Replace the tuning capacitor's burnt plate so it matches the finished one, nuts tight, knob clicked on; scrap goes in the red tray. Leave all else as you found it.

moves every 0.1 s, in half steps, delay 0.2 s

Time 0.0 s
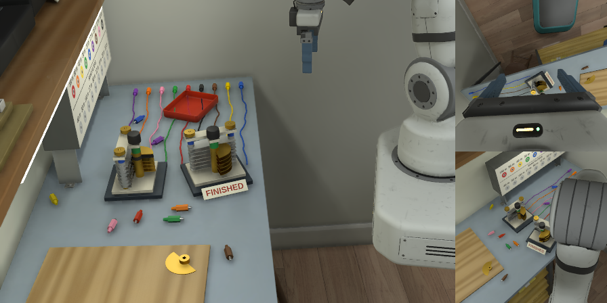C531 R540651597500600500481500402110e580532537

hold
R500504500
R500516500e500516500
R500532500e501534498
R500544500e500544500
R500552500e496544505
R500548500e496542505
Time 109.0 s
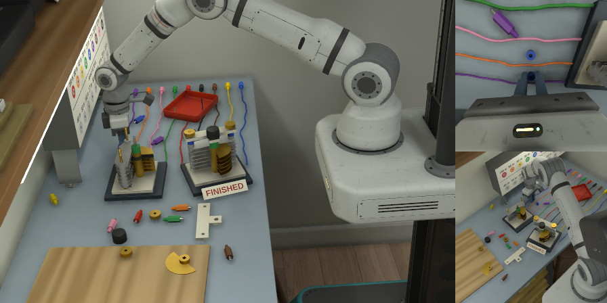C531 R416729633500600499520499402015e486613610

hold
hold
R500488500
R500472500
R503448497500498500509
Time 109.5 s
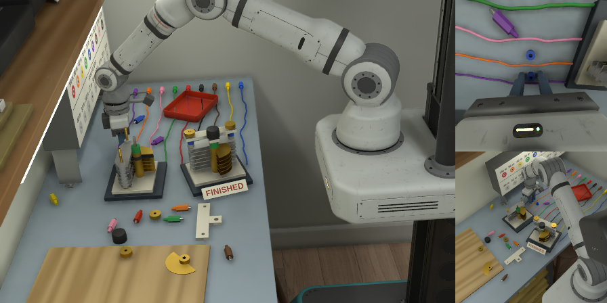C531 R416729633500600499520499402027e486613610

R505424491500492500500
R509410480500480500500
R514406467500466500500
R518408456500454500500
R520408452500450500500
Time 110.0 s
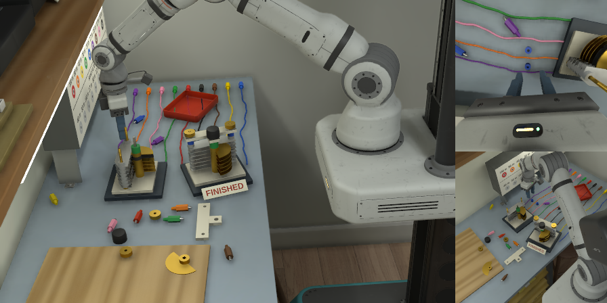C531 R417711629500600500530500405036e491603608

R524420445500442500500
R528442436500432500500
R531468426501424498500
R532486422500418500500
R532496424500420500500
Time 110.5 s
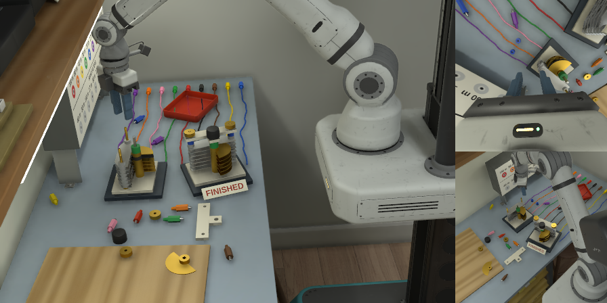C531 R424691614499600500576500435036e502585598

R530500428500426500500
R523506442500440500500
R517510464498460499500
R509510480498478499500
hold
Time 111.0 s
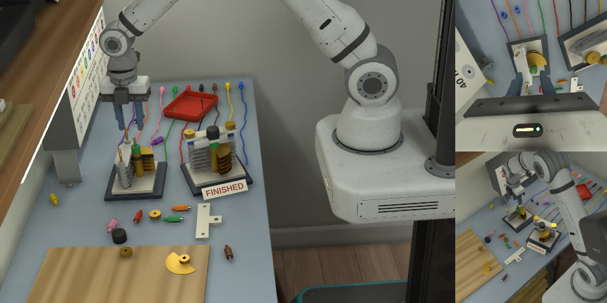C531 R431691596499600500600501496036e508578589

R501502498500498500500
hold
hold
R500514500
R499530502
R499544502
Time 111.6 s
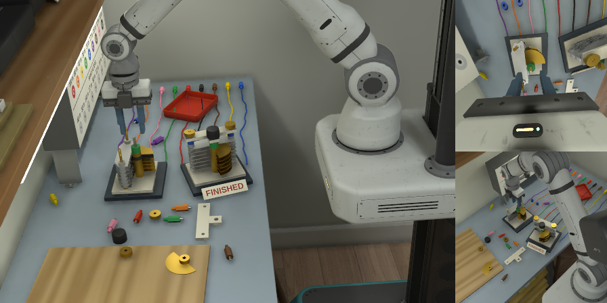C531 R432692594499600500600501503036e508578588

R500548500
R500544500
R500532500
R502516501
hold
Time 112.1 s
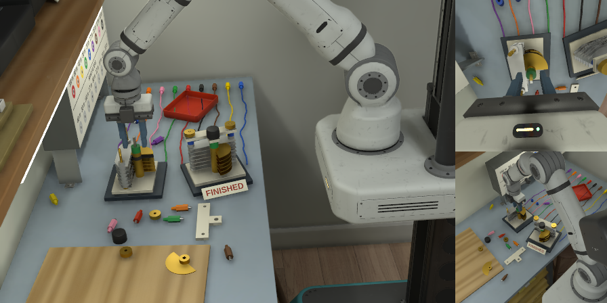C531 R432703594500600500600500502036e503583588

R500500500
R500500500500500500494
hold
hold
R500498500500500500494
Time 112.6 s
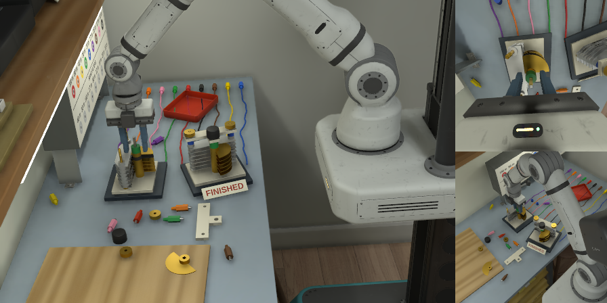C531 R432705594500600500600500502034e502584589

hold
R500500500500500500494
hold
R500500500500500500494
hold
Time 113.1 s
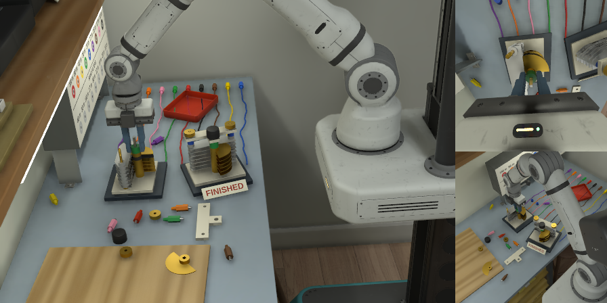C531 R432705594500600500600500502022e502584589

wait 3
R500484500
R500468500
R502456501
R502454501500502500500
R503452503500506500500
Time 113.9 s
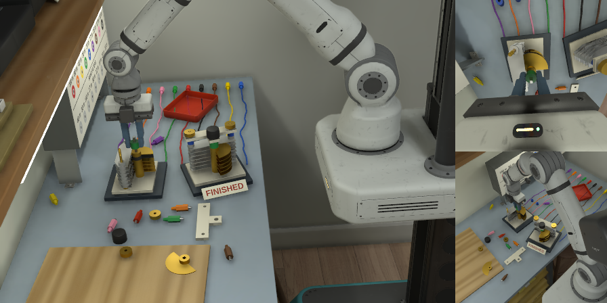C531 R432700594500600500600500502021e503582588

R507454511500514500500
R518464532501538498500
R528478551501562498500
R536492560500576500500
R539504563500582500500
